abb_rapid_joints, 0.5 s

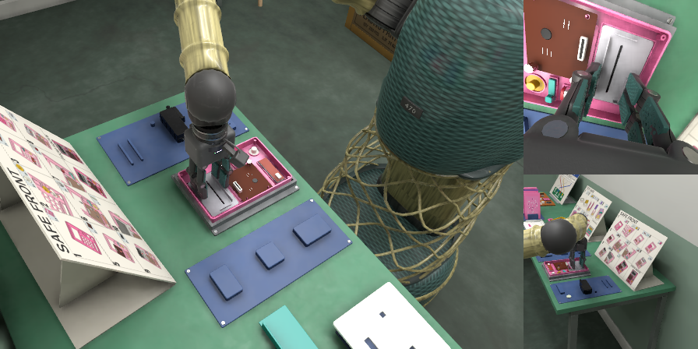R joints 118 37 63 109 -71 -75 -24, 693 -103 34, 0 -1 -100, 100 -2 0, 38. Torso joints 443. Camera 1017 394 799, -43 -46 -78, -79 60 8
MoveAbsJ [118.5,36.8,63.0,109.3,-71.5,-75.3,-24.0], vmax, fine, tool0;
g_MoveTo 37.5;
Set_torso [443.1];

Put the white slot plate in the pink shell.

MoveAbsJ [118.3,36.9,62.9,109.3,-71.5,-74.9,-24.2], vmax, fine, tool0;
g_MoveTo 47.7;
